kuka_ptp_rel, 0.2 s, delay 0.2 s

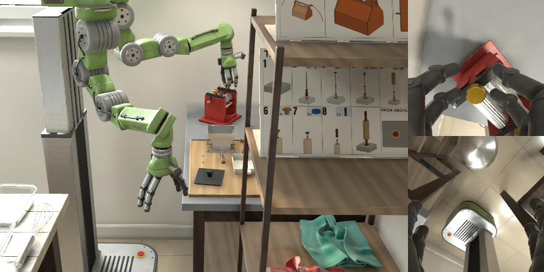R joints 52 -28 76 55 134 129 -139, 315 -493 87, 0 0 -100, -76 -65 0, 126, tips 18 -74 147, 18 74 147, -18 74 147, -18 -74 147. L joints 29 14 70 18 40 -115 115, 570 456 171, 13 4 -99, 27 -96 -1, 38, tips 18 27 147, 18 -27 146, -18 -27 146, -18 27 146. Torso joints 812. Base. Camera 429 -1801 869, 1 92 -40, 100 0 2

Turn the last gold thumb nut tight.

R: PTP_REL {A1 0.02, A2 -0.09, A3 0.27, A4 -0.02, A5 -0.16, A6 0.25, A7 -0.18}
L: PTP_REL {A1 -0.43, A2 1.26, A3 1.22, A4 -3.68, A5 -1.99, A6 -0.08, A7 17.63}
L: GRIP(29.6)
L: SET_thumb({thumb_x 0.0, thumb_y -6.2, thumb_z 0.3})
L: SET_index({index_x 0.0, index_y 5.6, index_z 0.1})
L: SET_middle({middle_x 0.0, middle_y 4.7, middle_z 0.1})
L: SET_ring({ring_x 0.0, ring_y -5.1, ring_z 0.1})
SET_torso({t1 -1.4})
